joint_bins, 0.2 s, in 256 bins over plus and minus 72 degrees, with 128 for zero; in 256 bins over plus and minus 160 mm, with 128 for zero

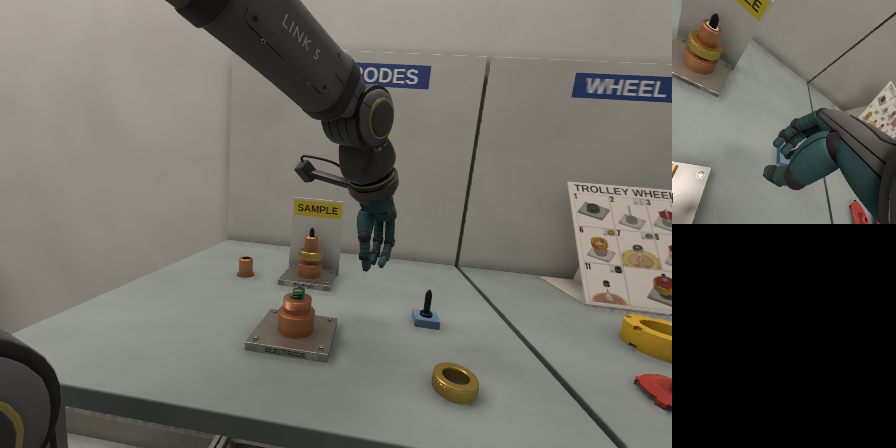R joints 18 -5 -17 115 6 34 -11, 414 -219 961, 0 1 -100, 89 -46 -1, 23, tips 13 21 104, 20 57 105, 6 57 106. Torso joints 437. Base. Camera -30 -207 1087, 98 11 -17, 12 -99 9

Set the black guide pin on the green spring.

133 144 125 112 141 130 116 72 128 128 128 128 128 128 128 128 128 128 128 128 128
